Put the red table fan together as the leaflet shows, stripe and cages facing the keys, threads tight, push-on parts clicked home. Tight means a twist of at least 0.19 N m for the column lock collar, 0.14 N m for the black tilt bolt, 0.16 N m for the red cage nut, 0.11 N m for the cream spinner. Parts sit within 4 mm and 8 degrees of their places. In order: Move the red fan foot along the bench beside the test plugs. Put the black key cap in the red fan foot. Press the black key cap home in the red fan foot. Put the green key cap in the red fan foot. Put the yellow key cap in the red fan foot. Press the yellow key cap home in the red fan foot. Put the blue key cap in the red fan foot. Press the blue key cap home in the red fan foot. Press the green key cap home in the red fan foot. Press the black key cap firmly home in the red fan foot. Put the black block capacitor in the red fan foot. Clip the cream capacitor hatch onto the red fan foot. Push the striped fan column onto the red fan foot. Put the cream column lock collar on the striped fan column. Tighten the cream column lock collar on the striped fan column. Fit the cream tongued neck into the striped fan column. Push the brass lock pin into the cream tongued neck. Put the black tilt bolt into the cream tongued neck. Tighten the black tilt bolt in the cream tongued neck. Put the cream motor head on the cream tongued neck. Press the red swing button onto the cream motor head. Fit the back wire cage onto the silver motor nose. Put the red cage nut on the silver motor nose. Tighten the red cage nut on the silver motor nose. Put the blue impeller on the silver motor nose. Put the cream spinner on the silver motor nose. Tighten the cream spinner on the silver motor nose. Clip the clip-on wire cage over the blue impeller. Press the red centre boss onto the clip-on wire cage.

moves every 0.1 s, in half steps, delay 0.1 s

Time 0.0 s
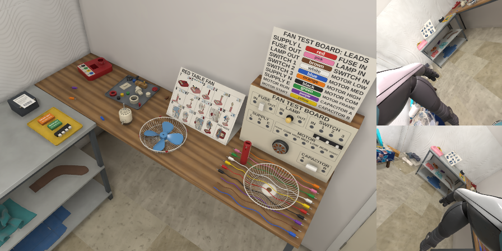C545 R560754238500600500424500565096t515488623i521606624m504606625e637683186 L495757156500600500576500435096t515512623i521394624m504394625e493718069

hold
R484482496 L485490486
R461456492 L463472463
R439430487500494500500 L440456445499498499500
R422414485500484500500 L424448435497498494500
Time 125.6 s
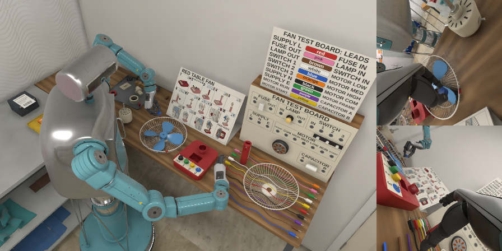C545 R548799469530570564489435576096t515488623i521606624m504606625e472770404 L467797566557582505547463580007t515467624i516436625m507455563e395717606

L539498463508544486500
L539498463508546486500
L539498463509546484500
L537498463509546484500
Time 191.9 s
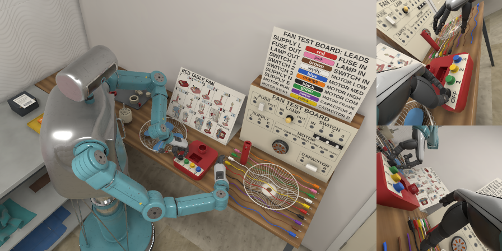C545 R548799469530570564489435576096t515488623i521606624m504606625e472770404 L498808498502600499403502475008t515470624i516439625m506455563e465742563

L499500501
Lt501488497i501512497
Lt500496499i500504499
Lt500501500i501500500
Lt500501500i501499500
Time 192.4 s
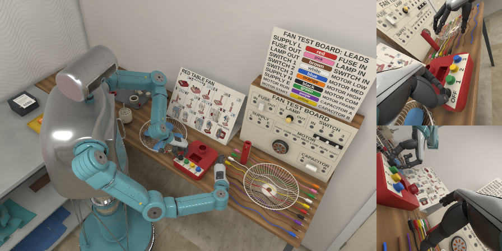C545 R548799469530570564489435576096t515488623i521606624m504606625e472770404 L498808498502600499403502475009t515470624i515438626m507455563e465742563

Lt500502500i500499500
Lt500502500i500498500
Lt500506500i500494499m500500502
Li500493499
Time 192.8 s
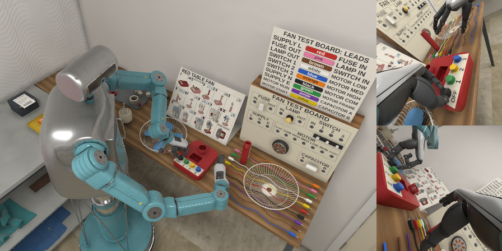C545 R548799469530570564489435576096t515488623i521606624m504606625e472770404 L498808498502600499403502475012t515473624i516436626m506455563e465742563

Lt500503500i499495500m500502507
Lm500502508
Lm500501507
Lm500500502
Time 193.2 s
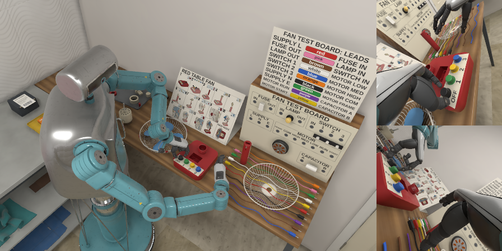C545 R548799469530570564489435576096t515488623i521606624m504606625e472770404 L498808498502600499403502475019t515477624i515429626m507457570e465742563

Lm500500502
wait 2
L501482501m500499501
L504468501501500496500m500499501
L511474502502500489500
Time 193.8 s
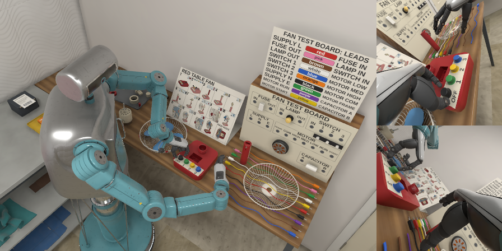C545 R548799469530570564489435576096t515488623i521606624m504606625e472770404 L498805498502600499403502475019t515477624i515429626m507457573e465740564

L520492502505500483500
L521500503505500483500
L516502504504500487500
L509502502502500491500
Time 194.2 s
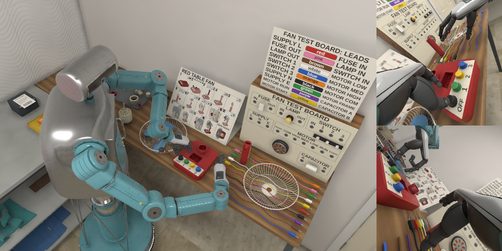C545 R548799469530570564489435576096t515488623i521606624m504606625e472770404 L502803499513599502404513476019t515477624i515429626m507457574e465741563

L507502501
L503502500500500497500e503496497
hold
L500500500
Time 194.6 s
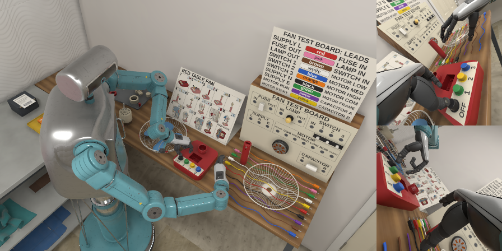C545 R548799469530570564489435576096t515488623i521606624m504606625e472770404 L504804499517599503404517476019t515477624i515429626m507457574e466740562

hold
hold
L500506500
L500512500
L501514499
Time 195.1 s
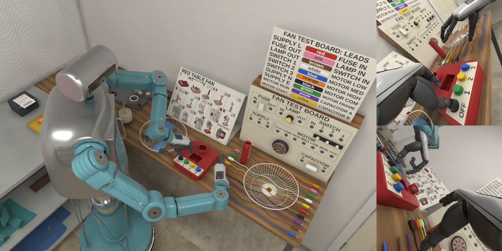C545 R548799469530570564489435576096t515488623i521606624m504606625e472770404 L504804499517599502404517476019t515477624i515429626m507457574e465741562

L500516500
L500516500
hold
hold
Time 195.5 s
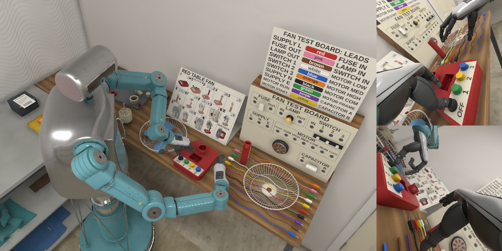C545 R548799469530570564489435576096t515488623i521606624m504606625e472770404 L504805499517599502404517476018t514476624i515429626m507457574e465741562

L500484503i500502500
L500454508t502496500i501506499m500500499e506472511
L500432524500498500500t501490498i501512497m500500497
L496432543500498503500t501485497i501515496
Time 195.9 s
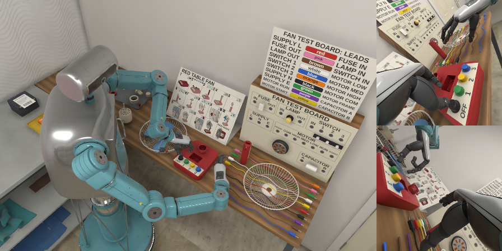C545 R548799470530570564489435576096t515488623i521606624m504606625e472770404 L504798500516599502404517476014t515474624i516433625m507457573e466736565

L492436574496494510500t500502501i499496501m500500502
L491440598492490520500m500500502e447442593
L486448612491486524500i499491502m500500502e432440595
L481454618492486523500e419450588
